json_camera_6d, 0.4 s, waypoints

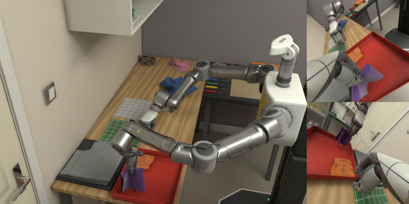R -38 190 1748, -12 90 42, -68 23 -70, 27, tips 15 29 134, 25 72 135, 6 72 135, -11 73 132. L -99 320 1472, -4 92 38, -25 36 -90, 0, tips 17 -40 135, 24 -55 136, 5 -54 136, -11 -52 131. Base. Camera 1195, 0 -85 -53
{"right": {"position": [-0.038, 0.190, 1.748], "rotation": [0.723, 0.368, -0.584, -0.680, 0.231, -0.696], "gripper": 0.027, "thumb": [0.015, 0.029, 0.134], "index": [0.025, 0.072, 0.135], "middle": [0.006, 0.072, 0.135], "ring": [-0.011, 0.073, 0.132]}, "left": {"position": [-0.099, 0.320, 1.472], "rotation": [0.966, 0.135, -0.219, -0.253, 0.357, -0.899], "gripper": 0.000, "thumb": [0.017, -0.040, 0.135], "index": [0.024, -0.055, 0.136], "middle": [0.005, -0.054, 0.136], "ring": [-0.011, -0.052, 0.131]}, "base": [0.000, 0.000, 0.000]}

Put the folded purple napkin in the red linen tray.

{"right": {"position": [-0.038, 0.190, 1.748], "rotation": [0.723, 0.368, -0.584, -0.680, 0.231, -0.696], "gripper": 0.028, "thumb": [0.015, 0.029, 0.134], "index": [0.024, 0.073, 0.135], "middle": [0.006, 0.072, 0.136], "ring": [-0.011, 0.073, 0.132]}, "left": {"position": [-0.101, 0.332, 1.471], "rotation": [0.967, 0.134, -0.218, -0.249, 0.292, -0.923], "gripper": 0.000, "thumb": [0.020, -0.071, 0.121], "index": [0.021, -0.036, 0.128], "middle": [0.005, -0.044, 0.131], "ring": [-0.011, -0.052, 0.131]}, "base": [0.000, 0.000, 0.000]}
